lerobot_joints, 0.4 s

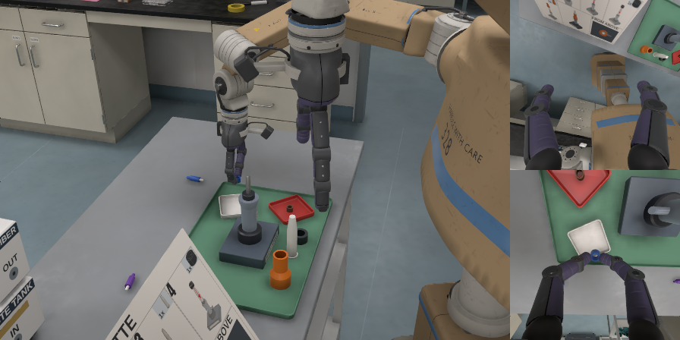R joints 100 41 -118 77 -69 11 57, 448 -389 108, 1 0 -100, 36 93 1, 10, tips 0 -13 146, 0 14 146. L joints 163 -2 -146 79 -59 80 -116, 369 176 481, 0 0 -100, 0 -100 0, 126, tips 0 75 146, 0 -74 147. Torso joints 586. Base. Camera 471 767 848, -5 -85 -53, -100 7 -2
{"right_j1.pos": 99.7, "right_j2.pos": 41.0, "right_j3.pos": -118.1, "right_j4.pos": 76.6, "right_j5.pos": -69.4, "right_j6.pos": 11.5, "right_j7.pos": 57.2, "right_grip.pos": 8, "right_thumb_x.pos": 0.0, "right_thumb_y.pos": -13.5, "right_thumb_z.pos": 145.9, "right_index_x.pos": 0.0, "right_index_y.pos": 13.5, "right_index_z.pos": 146.3, "left_j1.pos": 162.5, "left_j2.pos": -1.9, "left_j3.pos": -146.2, "left_j4.pos": 79.0, "left_j5.pos": -59.1, "left_j6.pos": 80.3, "left_j7.pos": -115.8, "left_grip.pos": 100, "left_thumb_x.pos": 0.0, "left_thumb_y.pos": 74.6, "left_thumb_z.pos": 146.0, "left_index_x.pos": 0.0, "left_index_y.pos": -74.1, "left_index_z.pos": 146.5, "t1.pos": 586.2, "forward.pos": 0.0, "left.pos": 0.0, "turn_left.pos": 0.0}

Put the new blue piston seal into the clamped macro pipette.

{"right_j1.pos": 114.6, "right_j2.pos": 36.4, "right_j3.pos": -121.5, "right_j4.pos": 86.1, "right_j5.pos": -74.4, "right_j6.pos": 20.2, "right_j7.pos": 68.3, "right_grip.pos": 0, "right_thumb_x.pos": 0.0, "right_thumb_y.pos": -4.9, "right_thumb_z.pos": 142.7, "right_index_x.pos": 0.0, "right_index_y.pos": 1.0, "right_index_z.pos": 141.4, "left_j1.pos": 162.5, "left_j2.pos": -1.9, "left_j3.pos": -146.2, "left_j4.pos": 79.0, "left_j5.pos": -59.1, "left_j6.pos": 80.3, "left_j7.pos": -115.8, "left_grip.pos": 100, "left_thumb_x.pos": 0.0, "left_thumb_y.pos": 74.6, "left_thumb_z.pos": 146.0, "left_index_x.pos": 0.0, "left_index_y.pos": -74.1, "left_index_z.pos": 146.5, "t1.pos": 586.0, "forward.pos": 0.0, "left.pos": 0.0, "turn_left.pos": 0.0}
